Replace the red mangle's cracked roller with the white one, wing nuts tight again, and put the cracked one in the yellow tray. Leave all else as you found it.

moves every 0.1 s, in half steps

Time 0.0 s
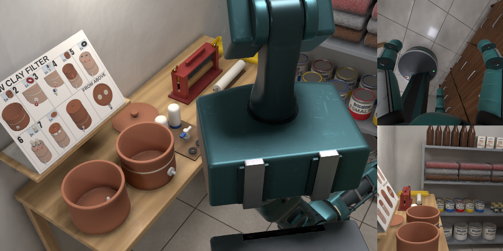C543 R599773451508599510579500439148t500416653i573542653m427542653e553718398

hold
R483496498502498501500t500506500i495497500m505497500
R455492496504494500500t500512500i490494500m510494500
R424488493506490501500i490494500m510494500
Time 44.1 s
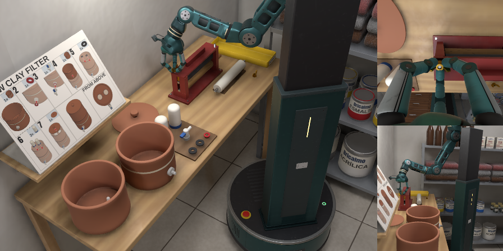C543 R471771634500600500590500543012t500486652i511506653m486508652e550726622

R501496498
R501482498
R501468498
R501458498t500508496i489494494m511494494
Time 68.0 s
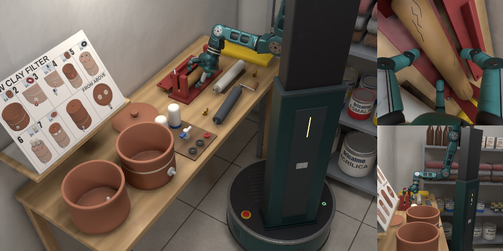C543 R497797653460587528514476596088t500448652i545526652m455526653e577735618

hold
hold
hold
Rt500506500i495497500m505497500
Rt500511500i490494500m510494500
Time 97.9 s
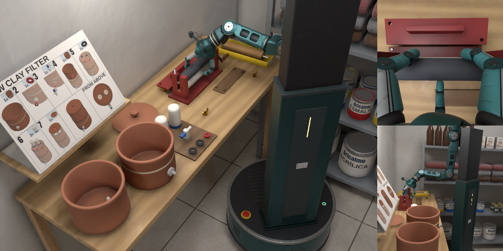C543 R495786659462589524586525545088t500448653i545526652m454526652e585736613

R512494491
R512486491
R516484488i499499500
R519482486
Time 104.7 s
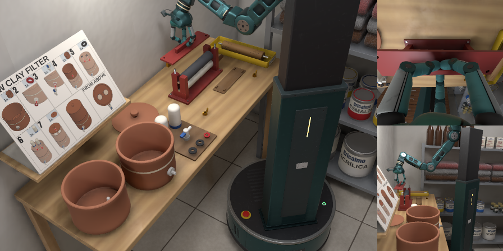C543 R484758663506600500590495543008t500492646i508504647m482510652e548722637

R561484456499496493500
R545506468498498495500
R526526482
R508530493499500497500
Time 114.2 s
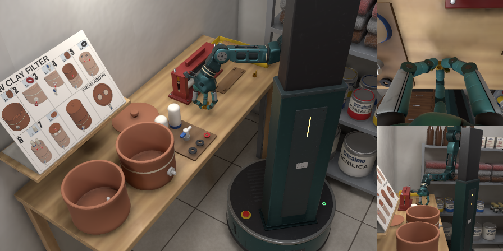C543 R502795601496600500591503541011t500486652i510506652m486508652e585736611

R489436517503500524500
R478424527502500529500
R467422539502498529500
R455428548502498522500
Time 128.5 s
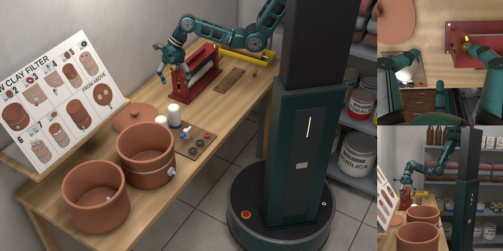C543 R473771618501600501592499540097t500448652i557533652m454526652e552728616

Ri463479495
R497502489500496500500i463479493
Ri465480493
Ri465480492
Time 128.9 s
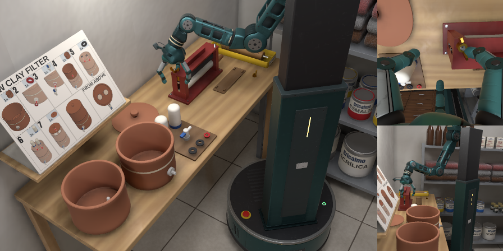C543 R473772620501600503592498540092t500448652i551529652m454526652e553728616

Ri464479492
hold
R497498485t500505500i491495500m505497500
R502494496t500511500i498499500m510494500
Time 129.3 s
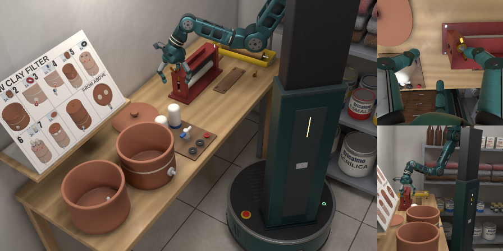C543 R474772620501600502592498540090t500449652i549528652m455526652e553728616

R506484506499498502500t500512500i499500500m510494500
R510472515503498506500t500512500i499500500m510494500
R519462520508500514500t500512500m510494500
R533458523511500517500t500502499i496497500m503498499
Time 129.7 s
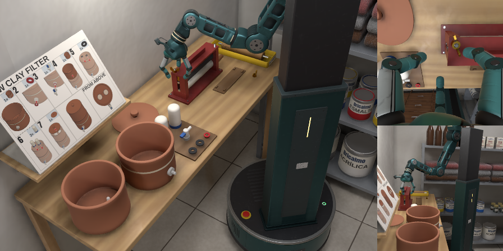C543 R475767622496600504591502541071t500464653i549528652m467519652e556730616

R556470531510500519500t500505498i489493499m507496498
R581490540509500516500t500503500i496498500m503498500
R597510544507500516500t500503501i494497500
R601518544507500513500t500502501i493496500m501499501
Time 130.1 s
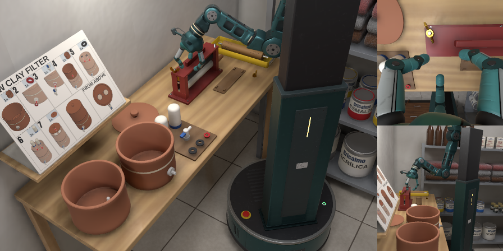C543 R490763630483598511590511541059t500468652i543525652m472516652e574735615

R602524547505500512500i490494500
R602526547504500509500i490494500
R598526547i490494500
R598528547t500503499i498499499m504498499
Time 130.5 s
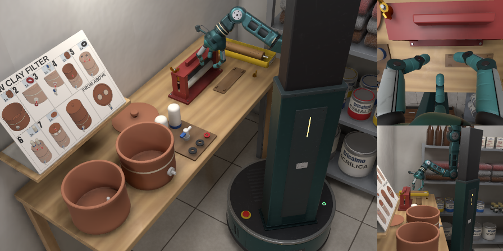C543 R511768640476596513589516542050t500469652i532518652m473516652e594736607

R598530547499500497500t500500501i499500500m501500500
R596532546498500495500t500499500i500500501
R595534548496500491500t500502499i495497499m503498499
R595538548495500488500t500499500i496498501m499501501
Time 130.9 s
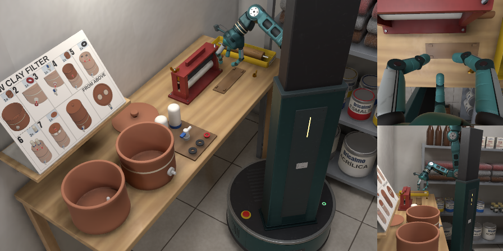C543 R529773648477597512589516542048t500469653i531518653m474515652e598735598

R595542548493500484500i497498500
R593546547493500480500
R590550545492500477500m499501500
R583558544490500476500
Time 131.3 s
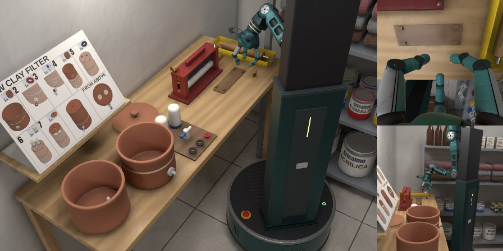C543 R550784658489599507591508541046t500469653i527516653m473515653e592736599

R568560535491500479500
R544554524494500483500
R521538512495500488500
R507518504
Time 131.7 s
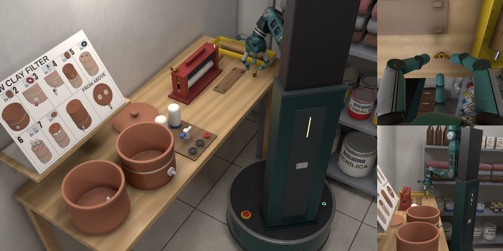C543 R561794663500600501591500541046t500469653i527516653m473516652e590736605

R502504501
R500500500501500498500
hold
hold
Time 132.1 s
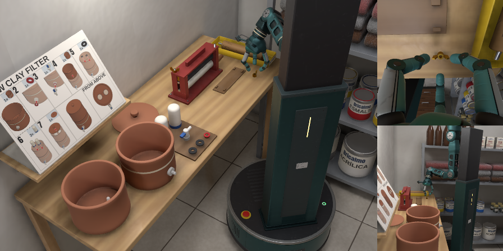C543 R561795664501600501591499541046t500469653i527516653m473516652e590736606

R502526501500498500500t500505500i495497500m504497500
R504550502499496502500
R504556502t500505500
R501544503t500503499i496498499m504498499
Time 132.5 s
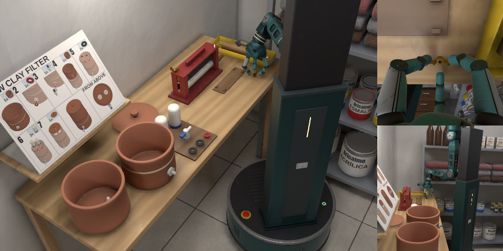C543 R561803664500600500590500543037t500473653i523513653m477514652e589736607

R500526500t500506498i492496497m508495497
Rt500501500i499500500m501499500
hold
R502502501i504502502
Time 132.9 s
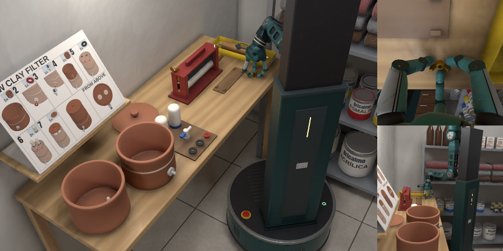C543 R561806664500600501590500543029t500477652i520511652m480511651e589736607

Rt500500501i499500501m500500501
Rt500503501i497498501m502499501
hold
Rt500505500i496498500m503498500
Rt500505500i495497500m504498500
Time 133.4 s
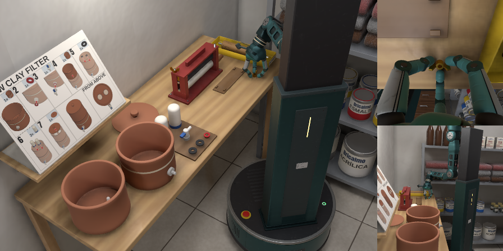C543 R561806664500600501590500543026t500478653i518510653m481511652e589736607

Rt500505500i495497500m504498500
Rt500505500m504498500
Rt500505500i495497500m504498500
Rt500505500i495497500m504498500
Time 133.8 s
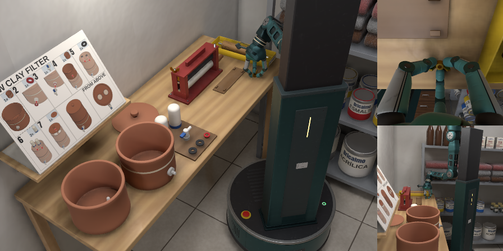C543 R561806664500600501590500543016t500484653i513508653m485509653e589736607

Rt500506500i499499500m499500500
Rt500504499
Rt500504498i494497497m506497497
Rt500506496i490494494m512493494
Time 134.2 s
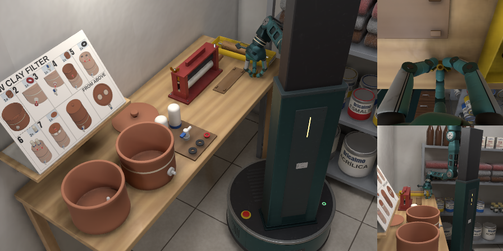C543 R561805664500600501590500543014t500487653i512507653m484509653e589736607

Rt500508496i487493493m515492493
R503502499t500508496
R501486498i488494494m512493494
R500470500t500508496
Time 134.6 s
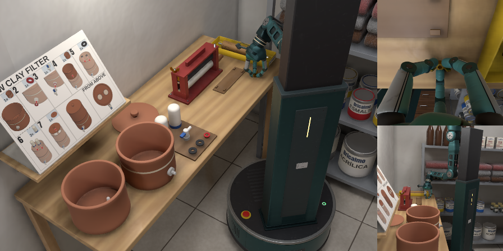C543 R561805664500600501590500543011t500487652i511506652m486508652e589736607

R500460500
R500462500
R501476498
hold
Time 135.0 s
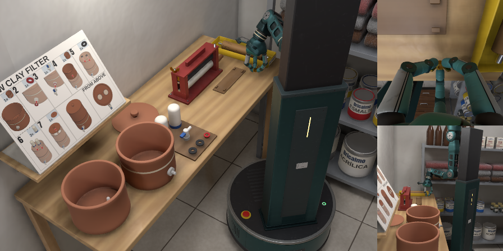C543 R561798664500600501590500543011t500487652i511506652m486508652e589736606

hold
hold
hold
R495480502506500506500
R489460503512500511500i488495494
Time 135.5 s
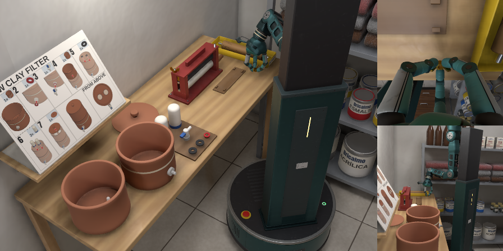C543 R561796664499600502590500543011t500487652i511506652m486508652e590736606

R474442506519500515500i488495494
R455432512523500520500i488495494
R438430516522500519500i488495494
R429436520517500514500i488495494
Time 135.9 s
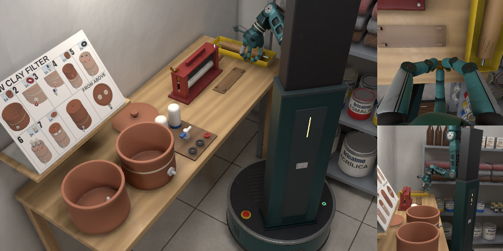C543 R554785666488598515590504543011t500487652i511506652m486508652e591736601

R420442525510500508500i488495494
R415446526501500503500i488495494
R411452529493500496500i488495494
R410458530485500490500i488495494
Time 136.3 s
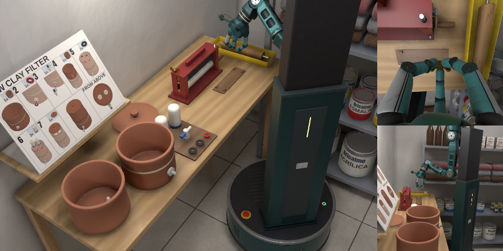C543 R537773671484597520590506543011t500487652i511506652m486508652e588736612

R410464530479500484500i488495494
R418472528476500482500i488496494
R437484520479500484500i488496494
R458496514485500490500i488496494
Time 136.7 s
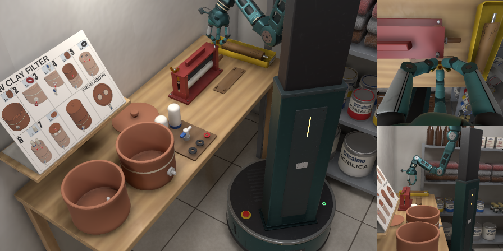C543 R519766677498600504591500542011t500487652i511506652m486508652e573732632

R480500507491500495500i488496494
R495500502i488496494
Ri488496494
Ri488496494
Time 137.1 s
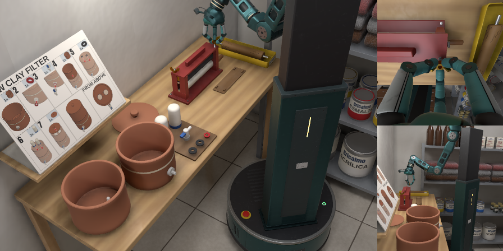C543 R516766678500600500591500542011t500487652i511506652m486508652e570731636

Ri488496494m513494494
R499504502i488496494
R500508500i488496494
R502512501i488496494
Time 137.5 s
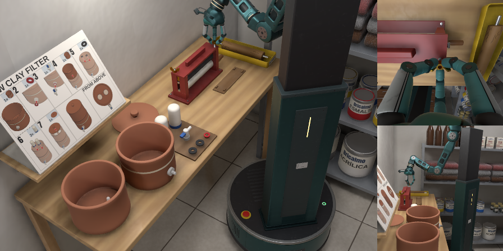C543 R516767678500600500591500542011t500487652i511506652m486508653e570731635

R502510501i488496494
R500510500i488496494m513493493
R501512498i487496494m513493493
R501512498i487496494m513493493
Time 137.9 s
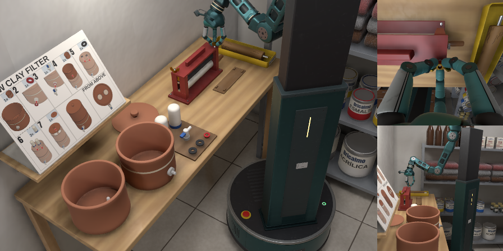C543 R516769678500600500591500542011t500487652i511506652m486508653e570731635

R500510500i487496494m513493493
Ri487496493m513494493
Ri487496494
Ri487496494
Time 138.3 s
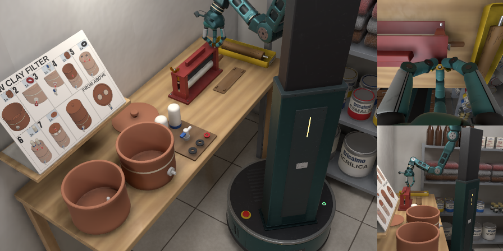C543 R516770678500600500591500542011t500487652i511506652m486508652e570731635

Ri488497494
R503504499t500506497i491497495m510495495
Rt500502499i497499498m503498498
R504502500t500499500i501500500m499500500
R510502503t500499500m499501500
R518502505t500498500i502501500m498501500
R524500506501502498500t500498500i502501500m498501500
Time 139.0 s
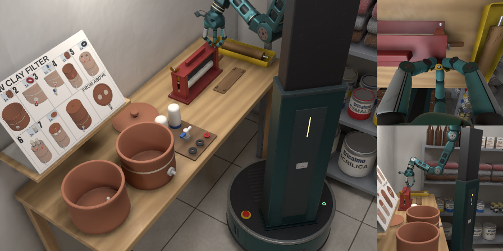C543 R517770679499600500590501543016t500483653i512507652m485509652e571731635

R527500508t500496499i507504500m495503500
R532500508t500492498i512507500m491505500
R534500509t500489497i517510499m487508500
R533500511t500487496i517510500m484509500
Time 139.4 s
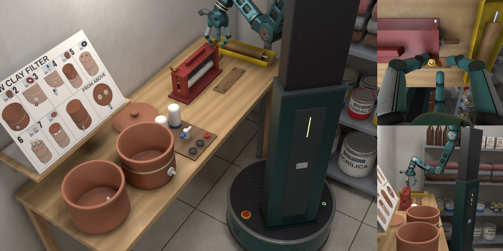C543 R520770680499600501591500542036t500468654i520511652m479512652e573732635

R528498511t500486496i516509500m483510500
R518498517t500485496i515508500m483510500
R508498523t500487497i513507500m486508500
R508496532t500491498m492504500
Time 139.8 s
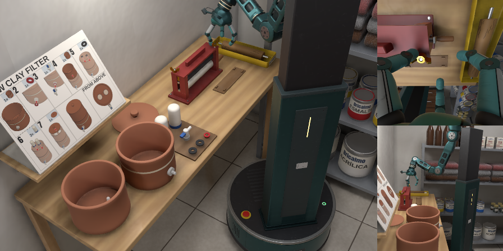C543 R525770684500600501591500542084t500444650i541523652m458524653e573731637

R517500532t500499501
R526500523t500505503
R535500508t500507503
R536500488500498500500t500505502
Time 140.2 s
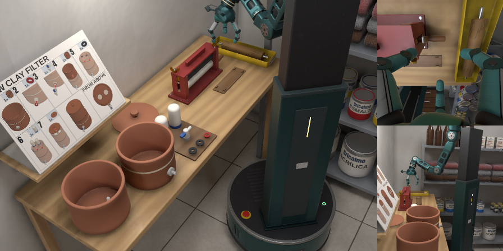C543 R529770688500600500591500542090t500444651i545526652m455526652e574731639

R531500476
R519500465t500504500
R505500462t500503500
R486502463
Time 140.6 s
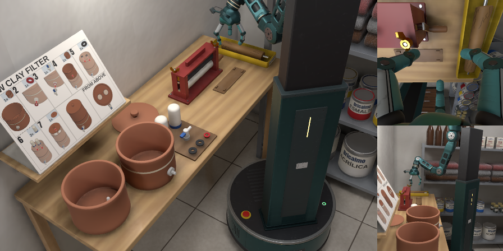C543 R534770683500600501591500542087t500448652i545526652m455526652e577733633

R472502471
R463502484
R460500498t500497501
R464500516
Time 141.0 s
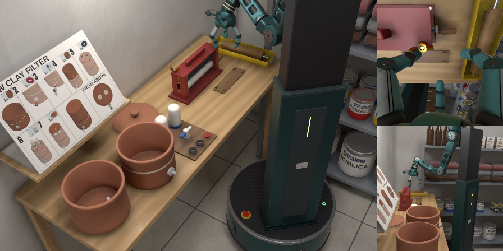C543 R527770679500600500591500542086t500451652i545526652m455526652e576733632

R473500528t500496501
R488500539t500496500
R504500543
R520500538
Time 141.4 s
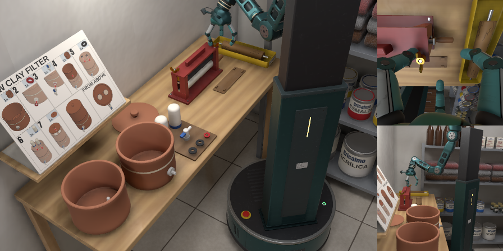C543 R524770684500600500590500543089t500446653i545526652m455526652e572730638

R531500526
R539500508t500503500
R541500493t500504500
R533500477t500506499
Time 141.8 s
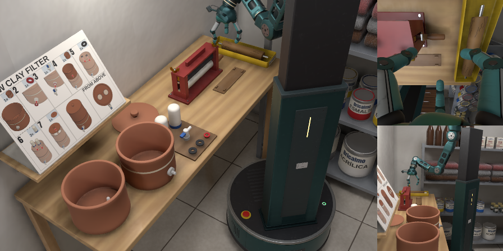C543 R531770688500600500591500542090t500444653i545526652m455526652e575731638

R523500467
R508502461t500505499
R490502460500500500500t500502500
R473500469
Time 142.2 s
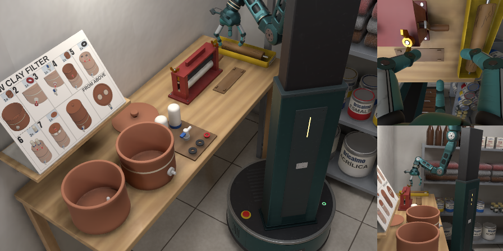C543 R533770681500600501591500542085t500451652i545526652m455526652e578733632

R463500480t500498501
R460500498t500496501
R463502514t500495501
R471500528t500495500
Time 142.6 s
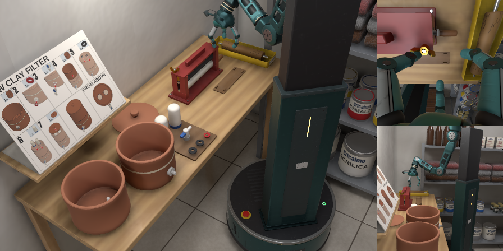C543 R526771679500600500591500542086t500451653i545526652m455526652e575732633

R483500539t500495500
R500500541
R517500539
R530500528
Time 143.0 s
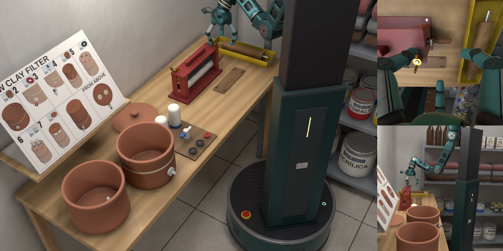C543 R525771686500600500591500542090t500444653i545526652m455526652e573730638

R538500514t500503500
R540500497t500504500
R536500481t500506500
R523500467t500506500
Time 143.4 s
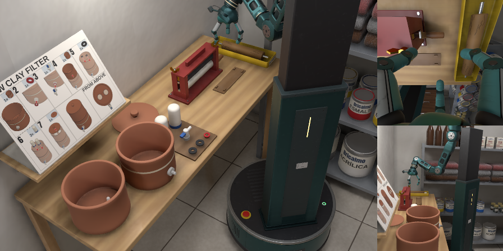C543 R532770687500600501591500542090t500445653i545526652m455526652e576732637

R511502460t500505500
R492502461t500503500
R477502467
R466500479t500499500
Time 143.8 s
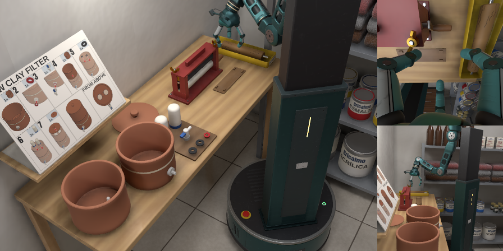C543 R532771680500600501591500542085t500452652i545526652m455526652e578733631

R460500494t500497500
R461500513t500495500
R469500524
R482500524t500495500
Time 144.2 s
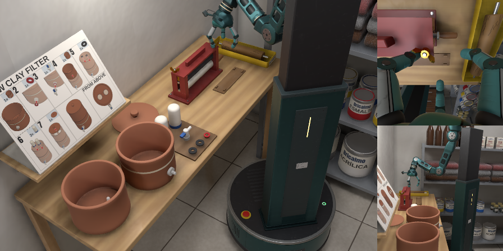C543 R526771680500600500591500542086t500450652i545526652m455526652e574732634

R496500520t500496500
R503500511
R504500502
hold
